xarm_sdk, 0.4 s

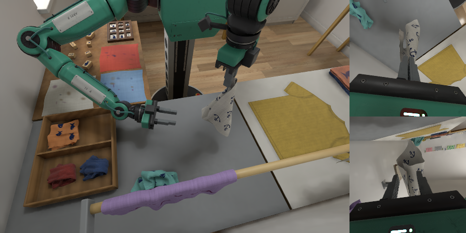R 493 -190 151, 32 94 -10, -95 32 0, 40. L 544 -44 378, 8 7 -99, -57 82 1, 2. Base. Camera 826 -283 719, -50 15 -85, 24 97 3
right.set_servo_cartesian([493.5, -190.5, 150.9, -177.7, 84.1, -106.4])
right.set_gripper_position(306)
left.set_servo_cartesian([543.5, -44.4, 377.7, 179.5, 6.0, -145.3])
left.set_gripper_position(14)
base.move(0.0, 0.0, 0.0)

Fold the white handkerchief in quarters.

right.set_servo_cartesian([502.1, -194.6, 155.5, -179.3, 84.2, -104.9])
left.set_servo_cartesian([545.0, -44.5, 376.7, 179.4, -0.1, -135.3])
left.set_gripper_position(0)
